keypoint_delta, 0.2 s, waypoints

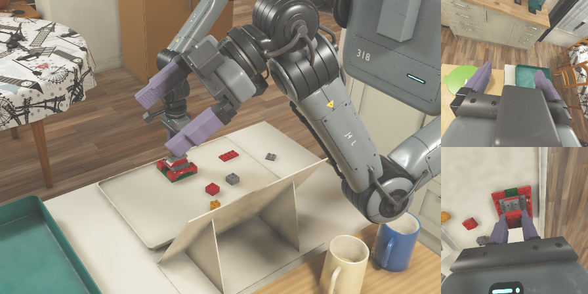R -110 891 1307, 0 100 0, -59 0 81, 30. L -66 346 570, -76 58 -30, -47 -18 86, 94. Base. Camera 984, 2 56 83, 100 -3 0

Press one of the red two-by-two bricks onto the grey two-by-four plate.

R500505500482500524517500475 L500500500 B501501500
